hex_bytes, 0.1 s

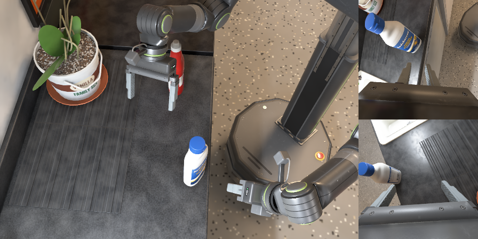R -70 820 530, -7 88 -48, -91 14 40, 110. L 151 883 307, -45 79 41, 87 49 1, 33. Camera 1037, 0 87 50, 100 0 0

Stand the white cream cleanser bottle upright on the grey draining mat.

81D7AA7FF8128837A60008187F680884A84A743CF0
